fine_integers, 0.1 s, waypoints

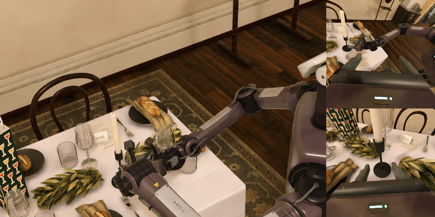R 712 -157 106, 85 -17 -50, -20 -98 0, 65. L 527 105 407, -11 -87 -47, -95 -5 31, 110. Camera 167 1228 1540, 22 -75 -62, -97 -24 -5
71215,-15720,10618,26214,-2633,15207,6498,52713,10534,40688,16715,-13278,6604,11000

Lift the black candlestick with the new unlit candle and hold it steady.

71220,-15719,10522,26222,-2621,15203,6498,52714,10486,40688,16717,-13289,6610,11000
